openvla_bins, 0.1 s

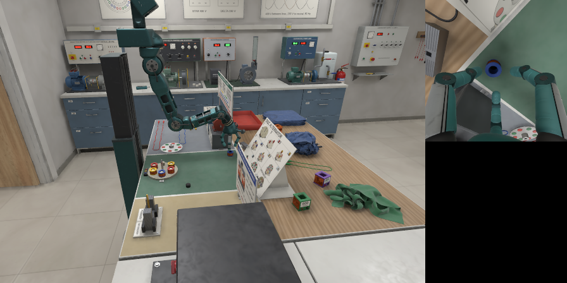R 109 27 1544, 0 91 42, -92 17 -36, 60, tips 0 -38 152, 33 19 152, -33 19 153. Base. Camera 752, -1 -91 -42

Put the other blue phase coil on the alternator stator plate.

129 128 128 128 128 128 104 128 128 128 128 128 128 128 128 128 128 128 128
